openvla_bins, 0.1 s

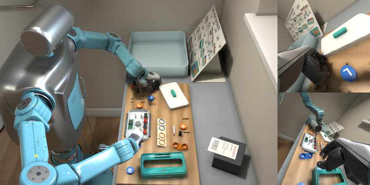R -13 218 1146, 6 54 84, 46 -76 46, 19, tips 15 29 124, 24 64 125, 7 64 125. L 82 -15 1549, 5 73 68, -80 44 -41, 2, tips 18 -34 106, 19 -59 108, 7 -44 70. Base. Camera 1067, -5 -73 -68

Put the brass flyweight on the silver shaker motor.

128 128 128 128 128 128 52 128 128 128 128 128 128 128 128 128 128 128 128 128 128 128 0 128 128 128 128 128 128 128 128 127 128 128 128
